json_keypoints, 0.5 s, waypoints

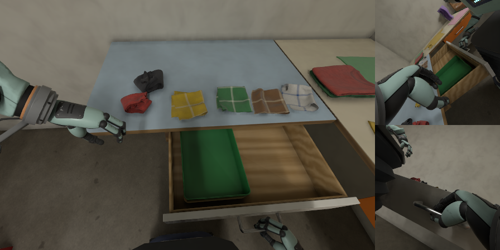R 222 -228 37, 50 60 -63, 76 4 64, 0, tips 12 37 103, 18 42 104, 4 41 102. L 410 144 265, 1 -14 -99, -9 99 -14, 30, tips 12 -18 104, 18 -60 105, 3 -60 106. Base. Head -5 38. Camera 225 -8 567, 57 -7 -82, -8 -100 2
{"right": {"points": [162.2, -300.2, 111.9, 214.6, -228.8, 30.4, 229.9, -228.1, 43.3], "thumb": [12.4, 36.8, 102.8], "index": [18.4, 42.5, 104.1], "middle": [4.1, 41.0, 102.1]}, "left": {"points": [409.0, 160.7, 383.5, 408.0, 168.6, 261.2, 412.7, 119.5, 268.1], "thumb": [12.4, -18.0, 104.4], "index": [17.9, -60.3, 105.2], "middle": [3.1, -60.5, 105.5]}, "base": [0.0, 0.0, 0.000], "head": [-0.087, 0.664]}

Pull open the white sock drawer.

{"right": {"points": [145.7, -299.3, 114.2, 197.7, -228.0, 32.3, 213.0, -227.2, 45.1], "thumb": [19.3, 57.8, 91.8], "index": [16.3, 29.5, 97.1], "middle": [4.1, 38.0, 101.1]}, "left": {"points": [408.3, 161.2, 383.7, 407.4, 168.9, 261.4, 412.2, 119.8, 268.4], "thumb": [12.5, -17.8, 104.5], "index": [17.9, -59.8, 105.2], "middle": [3.1, -59.9, 105.5]}, "base": [-0.2, 0.0, 0.000]}
